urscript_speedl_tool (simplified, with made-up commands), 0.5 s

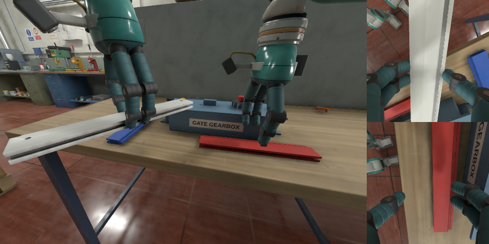R 152 119 243, 0 100 0, 20 0 98, 67, tips 0 -42 145, 12 41 147, -12 41 147. L -91 73 207, 0 100 -1, -69 1 72, 42, tips 0 29 145, 12 -30 146, -12 -31 146. Base. Head 0 24. Camera 1055, 0 41 91, 100 0 0

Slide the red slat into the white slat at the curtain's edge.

right: speedl(in_tool([-0.016, 0.002, 0.052, -0.02, 0.00, 0.02]), a=5)
right: rq_move(69)
right: set_thumb([0.000, -0.011, 0.000])
right: set_index([0.000, 0.013, 0.000])
right: set_middle([0.000, 0.011, 0.000])
left: speedl(in_tool([0.000, 0.000, 0.000, 0.00, 0.00, 0.00]), a=5)
left: rq_move(199)
left: set_thumb([0.000, 0.000, 0.000])
left: set_index([0.000, 0.000, 0.000])
left: set_middle([0.000, 0.000, 0.000])
set_base([0.000, 0.000, 0.000])
set_head([0.00, 0.00])
